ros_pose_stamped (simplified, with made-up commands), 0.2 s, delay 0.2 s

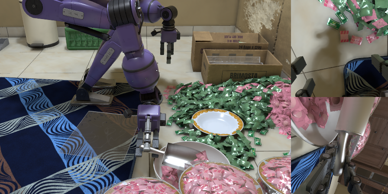R 280 -664 140, -6 -96 -28, -1 -28 96, 19. L 400 100 165, 0 0 -100, 0 -100 0, 128. Camera 276 -1444 745, 0 88 -47, 100 0 0
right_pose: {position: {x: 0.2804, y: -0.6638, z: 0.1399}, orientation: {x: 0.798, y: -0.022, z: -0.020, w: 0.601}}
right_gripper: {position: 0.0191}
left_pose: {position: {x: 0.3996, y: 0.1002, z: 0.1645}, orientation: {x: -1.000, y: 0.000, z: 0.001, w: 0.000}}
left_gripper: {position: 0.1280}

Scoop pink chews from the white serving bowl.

right_pose: {position: {x: 0.2769, y: -0.6575, z: 0.1434}, orientation: {x: 0.793, y: 0.005, z: 0.020, w: 0.608}}
right_gripper: {position: 0.0000}
left_pose: {position: {x: 0.3996, y: 0.1003, z: 0.1646}, orientation: {x: -1.000, y: 0.000, z: 0.001, w: 0.000}}
